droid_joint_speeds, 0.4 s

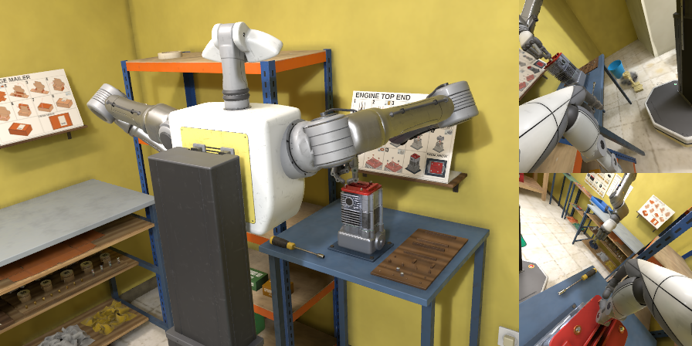R joints 87 45 -99 87 -43 46 106, 557 -6 246, 0 0 -100, -30 95 0, 0, tips 18 41 123, 19 60 123, 7 49 67, -12 47 60. L joints 17 102 -67 141 81 -16 -36, 311 359 117, 0 0 -100, -30 95 0, 74, tips 9 10 133, 16 -112 134, 6 -47 81, -11 -43 72. Torso joints 873. Base. Camera -827 -789 817, 73 61 -31, 62 -78 -8

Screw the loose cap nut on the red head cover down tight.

[0.06, 0.00, 0.03, -0.06, 0.05, 0.09, 0.00, 0.96, -0.003, -0.009, 0.000, -0.002, 0.010, -0.001, 0.000, 0.000, 0.021, 0.001, -0.006, 0.017, 0.00, 0.00, 0.00, 0.00, 0.00, 0.00, 0.00, 0.29, 0.000, 0.000, 0.000, 0.000, 0.000, 0.000, 0.000, 0.000, 0.000, 0.000, 0.000, 0.000, 0.000, 0.000, 0.000, 0.000]
